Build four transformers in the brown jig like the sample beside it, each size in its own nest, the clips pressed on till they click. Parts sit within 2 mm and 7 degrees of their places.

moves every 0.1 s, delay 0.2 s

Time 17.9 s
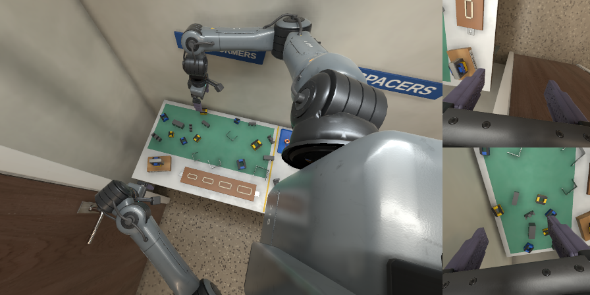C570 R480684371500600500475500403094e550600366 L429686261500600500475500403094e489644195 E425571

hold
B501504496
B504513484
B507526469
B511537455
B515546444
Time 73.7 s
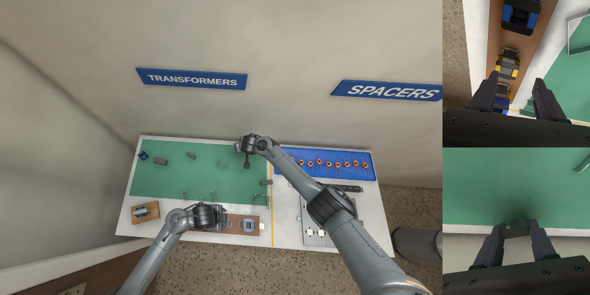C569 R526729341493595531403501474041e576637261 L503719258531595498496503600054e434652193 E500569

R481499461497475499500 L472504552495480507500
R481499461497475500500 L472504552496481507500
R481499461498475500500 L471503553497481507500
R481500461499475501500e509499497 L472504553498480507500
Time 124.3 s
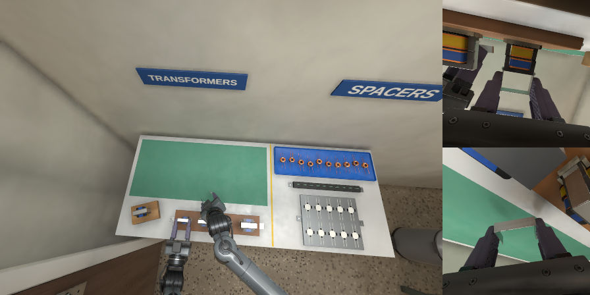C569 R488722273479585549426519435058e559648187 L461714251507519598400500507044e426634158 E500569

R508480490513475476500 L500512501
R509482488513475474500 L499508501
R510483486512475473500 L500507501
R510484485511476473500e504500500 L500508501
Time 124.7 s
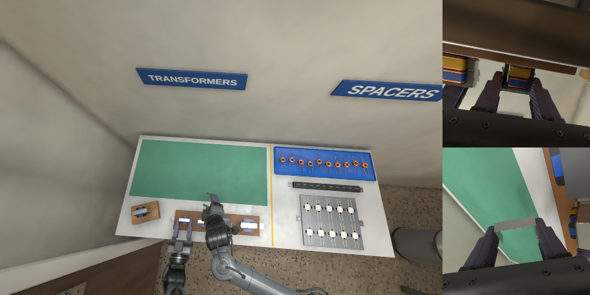C569 R491711269486578560476557421058e568649193 L461722252507519598400500507044e430637162 E500569

R511487485511477472500e498497482
R511488483510478472500e494494466
R512490481510479471500e494491459 L500504499
R514492482510479470500e494488458 L500500500
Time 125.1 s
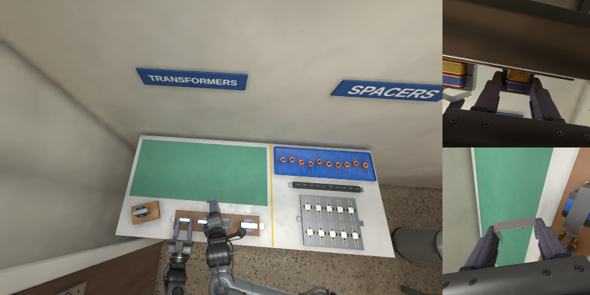C569 R496704262493571570531568434058e571648191 L461722252507517598400500507044e432638163 E500569

R513495481509480469500e496487463 L500498500
R512498481508480468500e498489473 L500496500
R511504483508481468500e498492484
R509509487507483469500
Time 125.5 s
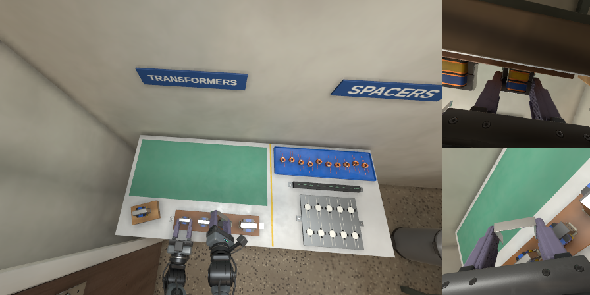C569 R501705258498563577572554457058e569647178 L461726255507519598400500507044e431641165 E500569

R505510493506486472500
R502509498504489478500
R501506499502494488500
R500502500500498496500
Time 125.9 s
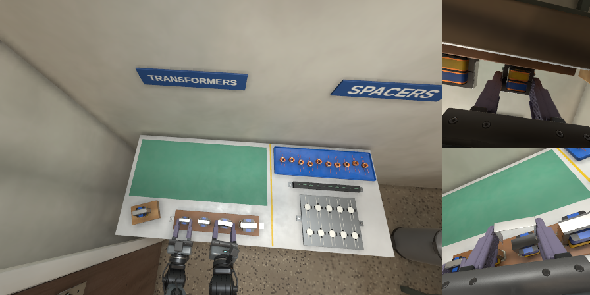C569 R505707251505552585599511488058e567646175 L461725255507519598400500507044e431640164 E500569

hold
hold
R500502500 L499501500
R501504499 L500503500
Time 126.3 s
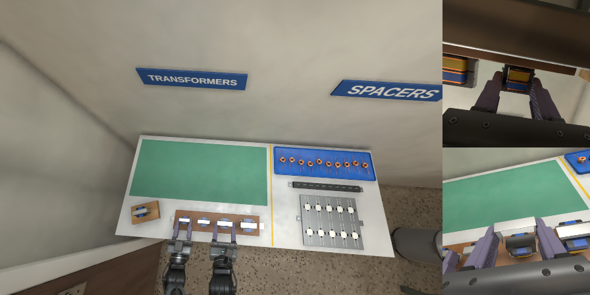C569 R505709251506550586600500493058e566646176 L461725255507519598400500507044e431640164 E500569

R500506499501500500500 L500503500
R500507500 L500503500500500500514
R500511500
R501514500
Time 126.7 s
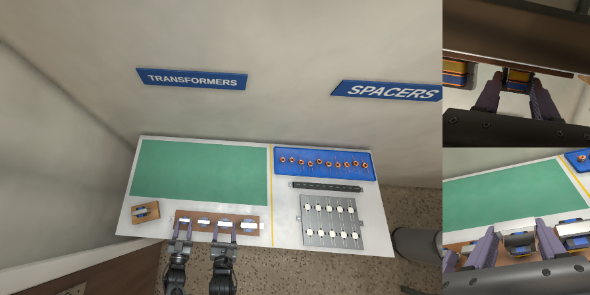C569 R506706248506550586600500493058e566643172 L461722252507519598400500507044e431637162 E500569

R500516500
R500516501
R500515500
R500515500
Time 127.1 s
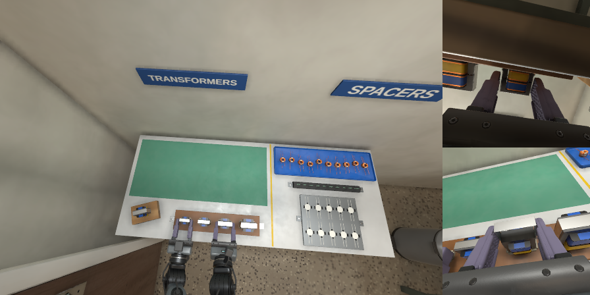C569 R506713248506549587600500493058e563643173 L461723251507519598400500507057e431637162 E500569

R500512500
R500508502
R500508502
R501509502499500500500 L500497500
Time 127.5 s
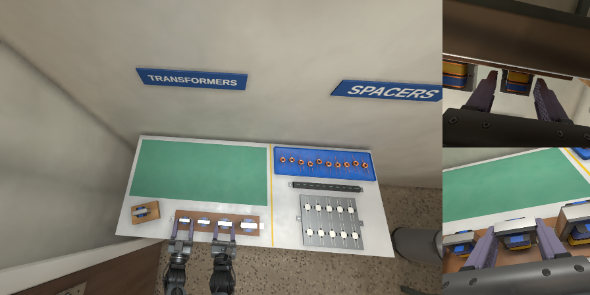C569 R506719248506549587600500493058e560644175 L461723252507519598400500507058e431637162 E500569

R501510502 L499482501
R500508502 L499467500
R500504501 L498464496
R500500500 L499467492
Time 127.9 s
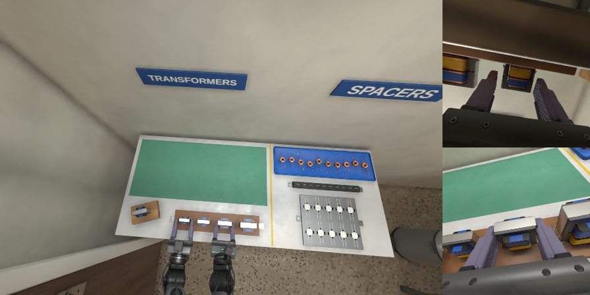C569 R505723251506548588600500493058e559648179 L461725255507519598400500507058e429639163 E500569

R500497500 L499465488
R500495499 L499462485e479478483
L499462482e480477484
L499464482e483476485
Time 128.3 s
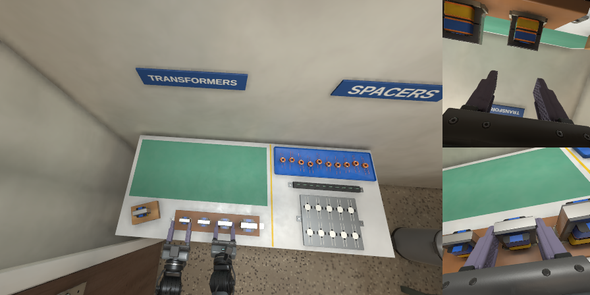C569 R506719248507550586600500493058e560644175 L461704248507520598400500507058e420627152 E500569

L499472485
L499483489
L499492494
hold
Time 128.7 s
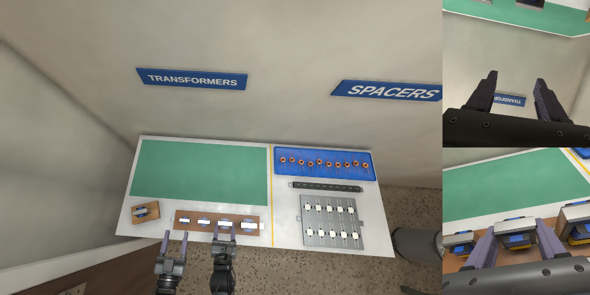C569 R506718248507550586600500493058e561644174 L461689241507520598400500507058e412617145 E500569

hold
hold
hold
R500501500
R500503500
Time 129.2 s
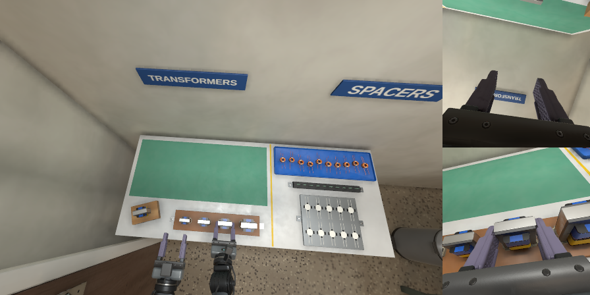C569 R506718248506550586600500493058e561644174 L460686239507519598400500507058e411615144 E500569

R500503500
R500502500500500500514
hold
hold
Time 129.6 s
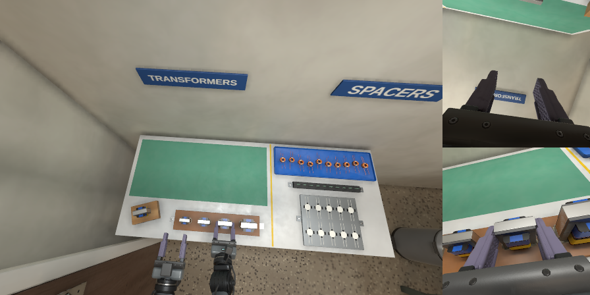C569 R506719248507550586600500493058e560644175 L460686239507519598400500507058e411615144 E500569

hold
R500497500
R500482499
R502469500499501501500
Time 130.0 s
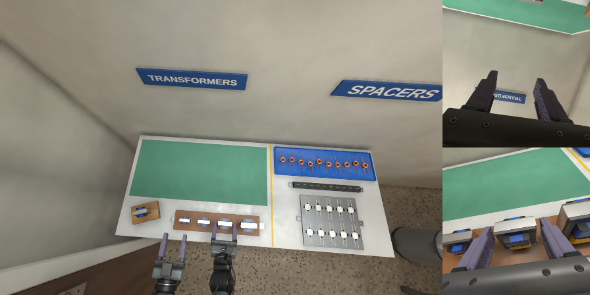C569 R506720248507550586600500492072e560644175 L460686239507519598400500507058e411615144 E500569

R513470507493504506500 L501500500
R525478514487508512500
R538484522483511515500
R545489525481512516500
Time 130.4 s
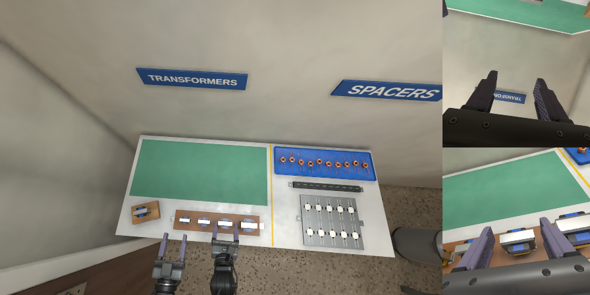C569 R508709249507555584599504490072e568643172 L460686239507519598400500507058e411615145 E500569

R548492527481513515500
R548495527481515514500
R545497526481515512500
R543498524481515511500
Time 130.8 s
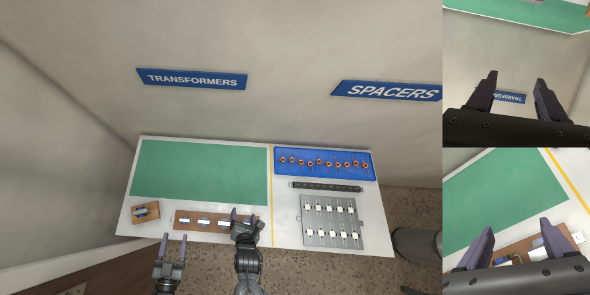C569 R527704259505577564593520468072e584641174 L461686239507519598400500507058e411615145 E500569

R540498522483515509500
R537499520485513506500e467505485
R535500518485513505500e438513488
R539503518483516505500e433518511
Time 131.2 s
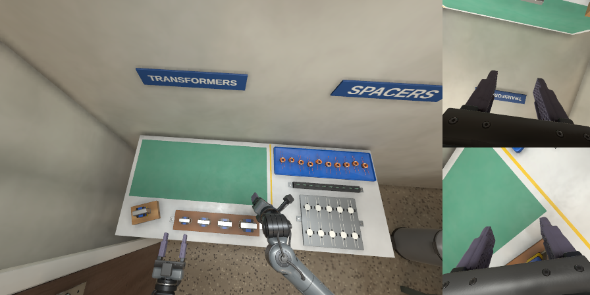C569 R546706274503592539578523442072e593643181 L461690243507519598400500507058e412619147 E500569

R541503520481518505500e449519536
R534504516483516504500e474515544
R523506511486512502500e495509537
R512504505492507500500
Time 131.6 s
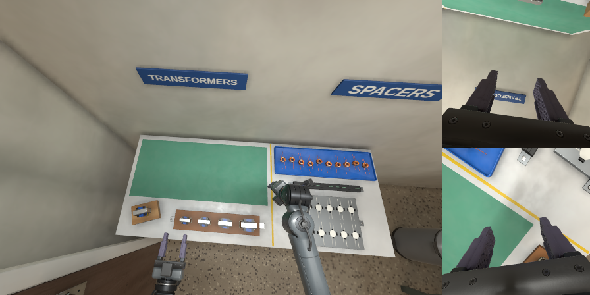C569 R563703279501599513560510421072e566646181 L460686239507519598400500507058e411615145 E500569

hold
R501500500
hold
hold
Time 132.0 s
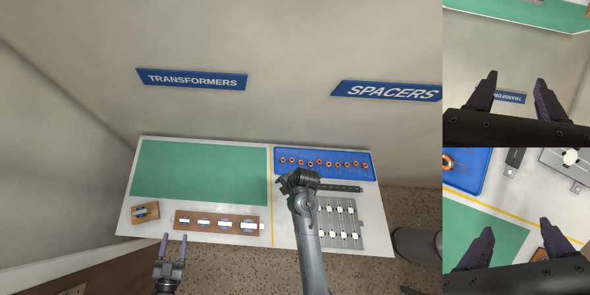C569 R569709286500600500551500414072e564653195 L461690243507519598400500507058e412619147 E500569

hold
hold
hold
hold
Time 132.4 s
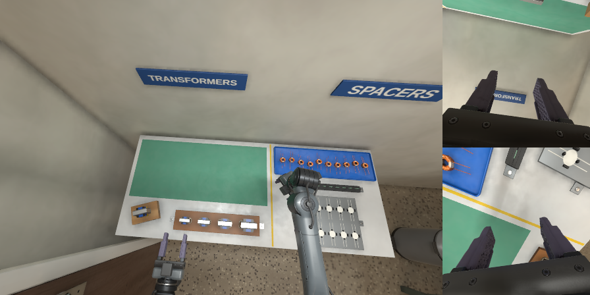C569 R569705282500600500550500413072e564649192 L461686239507519598400500507058e411615144 E500569

hold
hold
hold
hold
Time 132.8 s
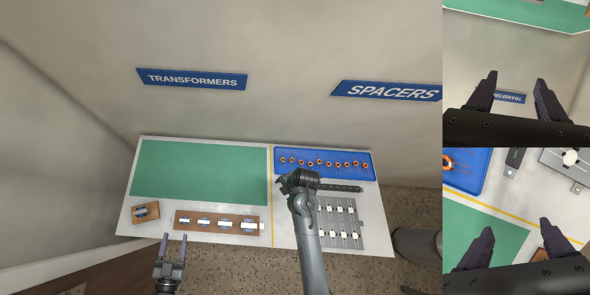C569 R569705282500600500550500413072e564649192 L461686239507519598400500507058e411615144 E500569

done
